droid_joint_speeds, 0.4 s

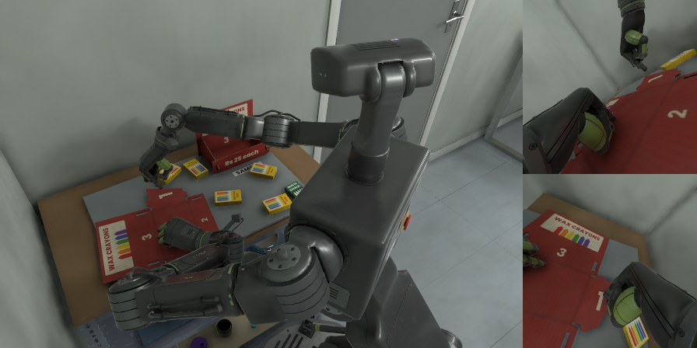R joints 67 8 -52 51 65 -74 -12, 612 -25 66, -21 0 -98, 69 71 -15, 0, tips 21 44 80, 17 47 124, 6 43 75, -10 41 66, -22 39 59. L joints 66 25 -115 111 -19 -102 117, 490 88 21, 67 8 -74, -73 -14 -67, 0, tips 21 -44 80, 17 -52 126, 6 -44 74, -10 -40 66, -22 -38 60. Torso joints 405. Base. Camera -107 555 902, 39 -63 -67, -85 -53 0

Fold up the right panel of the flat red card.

[0.00, 0.01, 0.00, 0.03, 0.00, -0.01, 0.02, 1.00, 0.000, 0.000, 0.000, -0.001, 0.004, 0.001, 0.000, 0.000, 0.000, 0.000, 0.000, 0.000, 0.000, 0.000, 0.000, 0.00, 0.00, 0.00, 0.00, 0.00, 0.00, 0.00, 1.00, 0.000, 0.000, 0.000, 0.003, 0.010, -0.005, 0.000, 0.000, 0.000, 0.000, 0.000, 0.000, 0.000, 0.000, 0.000, 0.000, 0.000, 0.000, -0.002]
